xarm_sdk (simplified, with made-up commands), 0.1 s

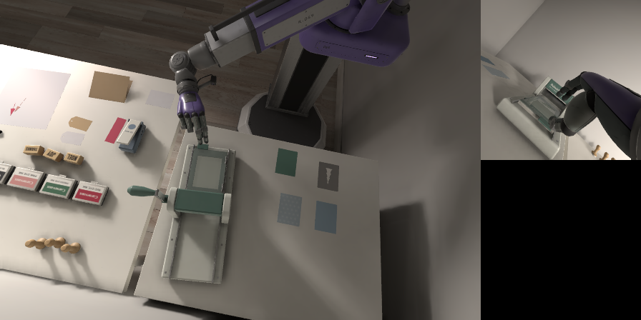R 515 -368 98, 66 30 -69, 63 29 72, 44, tips 15 18 122, 24 77 123, 6 77 123, -9 31 78, -18 32 70. Camera 809 -244 741, -36 1 -93, -19 98 8
arm.set_servo_cartesian([514.8, -368.4, 97.9, 133.7, 0.2, 114.4])
arm.set_gripper_position(402)
arm.move_thumb(14.6, 18.1, 121.9)
arm.move_index(23.7, 77.0, 123.0)
arm.move_middle(6.1, 77.3, 123.0)
arm.move_ring(-8.7, 31.2, 78.1)
arm.move_little(-18.5, 32.1, 69.9)

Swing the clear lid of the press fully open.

arm.set_servo_cartesian([505.9, -362.0, 93.4, 133.0, -0.2, 115.1])
arm.set_gripper_position(407)
arm.move_thumb(14.7, 18.3, 121.9)
arm.move_index(23.7, 76.6, 123.0)
arm.move_middle(6.1, 77.4, 123.0)
arm.move_ring(-9.1, 31.2, 78.0)
arm.move_little(-18.1, 32.3, 70.4)
